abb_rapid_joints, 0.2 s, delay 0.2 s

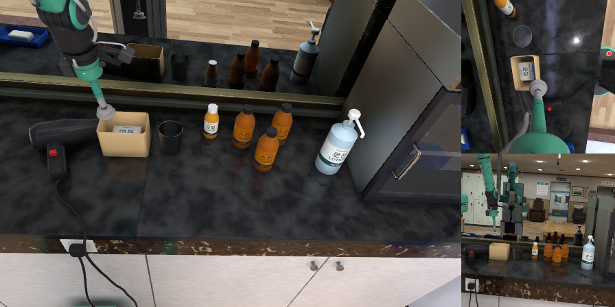R joints 14 34 25 95 -1 15 -105, 502 -114 190, 17 -5 -98, -99 -4 -16, 40. Torso joints 884. Camera -87 -331 712, 67 -12 -73, -4 -99 12
MoveAbsJ [14.3,34.2,25.2,95.5,-1.4,15.2,-104.9], vmax, fine, tool0;
g_MoveTo 40.0;
Set_torso [883.8];

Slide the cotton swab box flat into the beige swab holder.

Stop;
